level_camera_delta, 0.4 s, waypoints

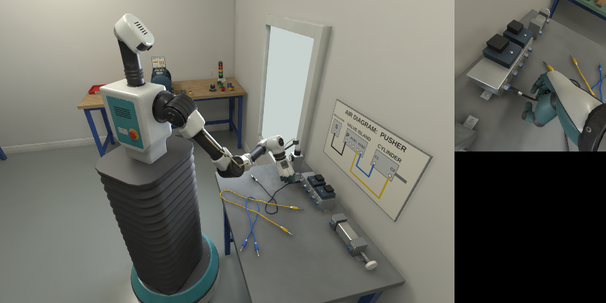R 331 838 991, 25 94 23, 24 17 -96, 11, tips 17 29 107, 17 66 108, 7 43 74, -10 41 65, -21 39 59. Base. Camera 892, 0 55 83, 100 1 0

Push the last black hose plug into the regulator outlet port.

R473493505485471482499t500501500i500500500m500500499r500500501l501500500 B500500500
